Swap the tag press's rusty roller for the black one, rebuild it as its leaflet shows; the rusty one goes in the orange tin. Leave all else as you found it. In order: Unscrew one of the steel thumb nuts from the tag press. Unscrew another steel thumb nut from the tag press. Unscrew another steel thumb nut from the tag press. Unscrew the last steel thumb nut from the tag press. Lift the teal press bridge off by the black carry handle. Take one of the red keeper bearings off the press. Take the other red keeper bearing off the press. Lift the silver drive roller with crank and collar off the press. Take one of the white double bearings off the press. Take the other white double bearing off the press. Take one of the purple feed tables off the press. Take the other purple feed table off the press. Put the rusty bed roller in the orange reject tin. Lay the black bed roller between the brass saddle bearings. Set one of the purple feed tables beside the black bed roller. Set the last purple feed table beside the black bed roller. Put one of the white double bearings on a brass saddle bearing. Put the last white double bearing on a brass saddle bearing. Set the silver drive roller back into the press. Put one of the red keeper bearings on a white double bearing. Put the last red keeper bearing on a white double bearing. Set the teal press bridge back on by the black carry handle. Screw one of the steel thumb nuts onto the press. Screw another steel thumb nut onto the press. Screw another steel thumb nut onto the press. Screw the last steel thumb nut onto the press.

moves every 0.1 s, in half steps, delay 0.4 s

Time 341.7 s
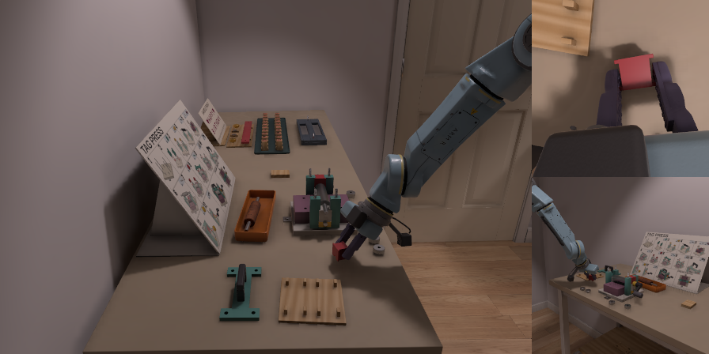C524 R538630426446583485473500596028e609524409

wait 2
R502506499
R500510500
R500512500
R500508500
hold
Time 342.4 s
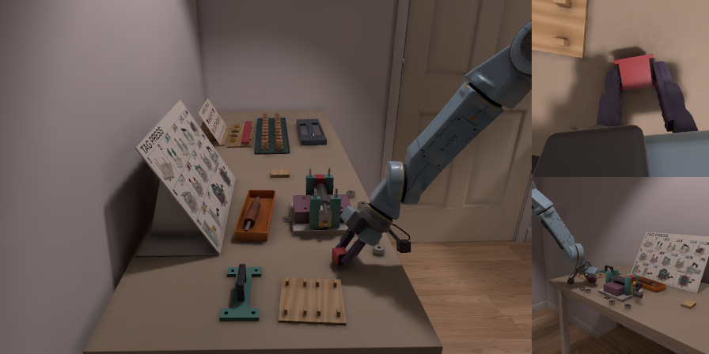C524 R537633426445582486475500597028e609527410

hold
R500504500
R500510500
R500500500
hold
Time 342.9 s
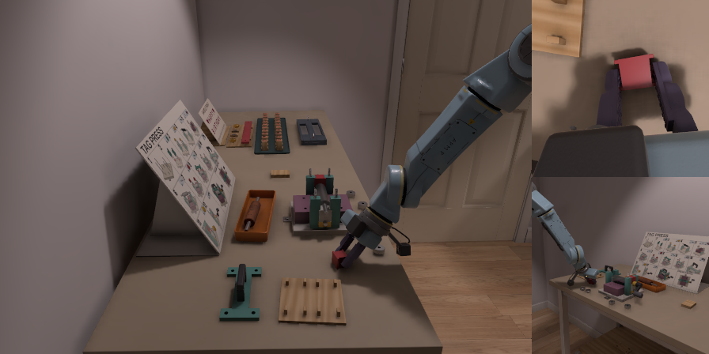C524 R538635426445582486474500597028e609528411

hold
hold
hold
hold
R500500500500500500510
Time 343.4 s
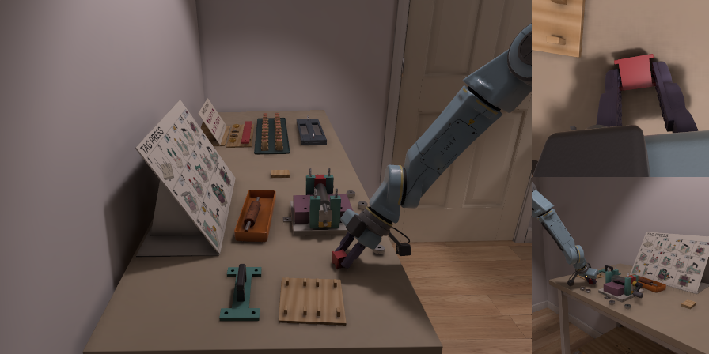C524 R538635426445582486475500597028e609528411

hold
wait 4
R501498497
R502496495498500501500
R502484495
R501474497
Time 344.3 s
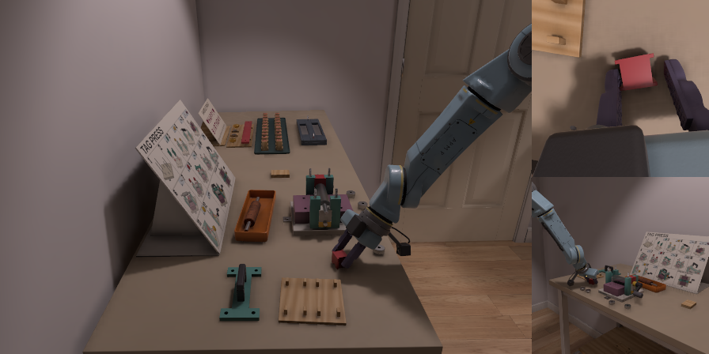C524 R538635426445582486475500597038e609528411

R500462500
R498456501501504497495
R496448502502522490500
R495450503503542483500
R493466504500552478500
